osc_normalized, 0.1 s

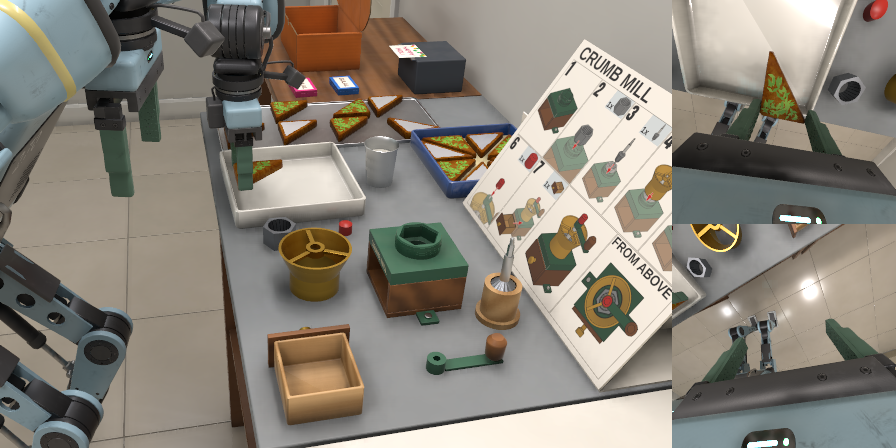R 354 -319 235, 0 0 -100, 0 -100 0, 110. L 424 -45 72, 1 0 -100, 25 -97 0, 63. Base. Camera 552 -973 580, 1 84 -54, 100 1 4

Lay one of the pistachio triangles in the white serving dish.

[0.000, 0.000, 0.000, 0.000, 0.000, 0.000, -1.00, -0.004, 0.004, -0.063, 0.005, 0.008, 0.007, -0.09, 0.000, 0.000, 0.000]
